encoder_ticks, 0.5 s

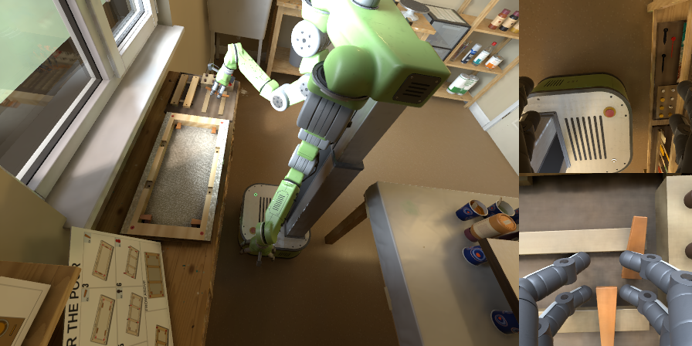R joints 37 -23 51 80 158 110 -160, 451 -408 814, 38 0 -93, -1 -100 0, 26, tips 18 -21 146, 18 21 147, -18 22 147, -18 -22 147. L joints 66 -35 18 87 156 83 -96, 148 348 572, 0 0 -100, 99 -11 0, 126, tips 18 74 147, 18 -74 147, -18 -74 147, -18 74 147. Torso joints 684. Base. Camera 276 654 1636, -9 -57 -82, -99 -5 14
2473,1788,2629,2964,3841,3304,222,26,18,-21,146,18,21,147,-18,22,147,-18,-22,147,2798,1650,2257,3036,3824,2993,953,126,18,74,147,18,-74,147,-18,-74,147,-18,74,147,684,0,0,2048

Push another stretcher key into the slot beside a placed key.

2473,1788,2629,2964,3841,3304,222,11,18,-14,146,18,11,147,-18,13,147,-18,-13,147,2798,1650,2257,3036,3824,2993,952,126,18,74,147,18,-74,147,-18,-74,147,-18,74,147,684,0,0,2048
